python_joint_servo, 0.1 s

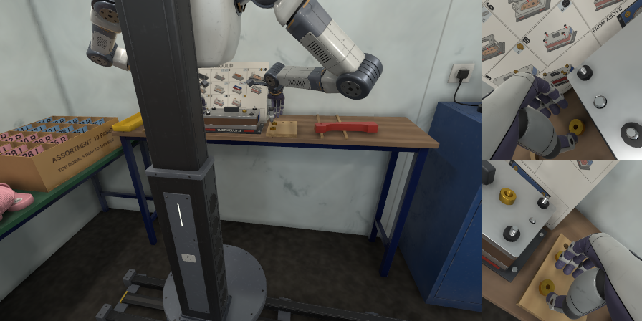R joints 4 50 -43 125 8 -65 55, 403 -202 897, 0 0 -100, 100 9 0, 36, tips 15 21 125, 22 72 125, 4 72 126, -13 72 122, -28 74 109. L joints 55 49 -98 112 14 -60 85, 473 168 882, 0 0 -100, -100 8 0, 36, tips 15 -21 124, 21 -73 126, 4 -71 125, -13 -72 121, -28 -74 110. Torso joints 842. Base. Camera -680 -310 1234, 87 21 -45, 21 -98 -5
right.servo_j([0.067, 0.868, -0.753, 2.182, 0.137, -1.141, 0.953])
right.gripper.move(0.036)
right.move_thumb(0.015, 0.021, 0.125)
right.move_index(0.022, 0.072, 0.125)
right.move_middle(0.004, 0.072, 0.126)
right.move_ring(-0.013, 0.072, 0.122)
right.move_little(-0.028, 0.074, 0.109)
left.servo_j([0.962, 0.849, -1.710, 1.956, 0.244, -1.044, 1.483])
left.gripper.move(0.036)
left.move_thumb(0.015, -0.021, 0.124)
left.move_index(0.021, -0.073, 0.126)
left.move_middle(0.004, -0.071, 0.125)
left.move_ring(-0.013, -0.072, 0.121)
left.move_little(-0.028, -0.074, 0.110)
torso.move(0.842)
base.move(0.000, 0.000, 0.000)

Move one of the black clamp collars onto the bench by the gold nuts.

right.move_index(0.022, 0.073, 0.126)
right.move_ring(-0.012, 0.073, 0.122)
left.gripper.move(0.057)
left.move_thumb(0.015, 0.004, 0.125)
left.move_index(0.017, -0.100, 0.126)
left.move_middle(0.005, -0.045, 0.094)
left.move_ring(-0.011, -0.043, 0.097)
left.move_little(-0.024, -0.052, 0.100)
